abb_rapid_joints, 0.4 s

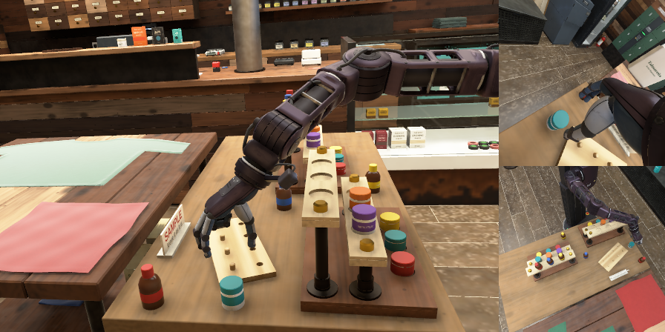R joints 96 17 -114 60 77 -49 54, 684 -72 120, 0 0 -100, 100 1 0, 62, tips 13 2 105, 20 77 106, 5 76 105, -8 34 55, -18 33 50. Torso joints 625. Base. Camera 742 529 477, -16 -93 -34, -98 19 -7
MoveAbsJ [96.5,16.6,-113.5,59.6,76.9,-48.6,53.6], vmax, fine, tool0;
g_MoveTo 62.0;
Set_thumb [13.1,2.1,104.8];
Set_index [20.1,76.9,105.5];
Set_middle [5.4,76.5,105.2];
Set_ring [-8.0,33.6,55.1];
Set_little [-18.1,33.0,50.2];
Set_torso [625.3];
Set_base [0.0,0.0,0.0];

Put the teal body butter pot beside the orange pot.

MoveAbsJ [90.4,13.9,-114.0,54.2,72.9,-45.5,56.5], vmax, fine, tool0;
Set_thumb [13.0,2.3,104.8];
Set_index [20.1,77.4,105.5];
Set_middle [5.4,76.5,104.9];
Set_ring [-8.0,33.6,54.8];
Set_little [-18.0,33.0,50.3];
Set_base [0.0,0.1,0.0];
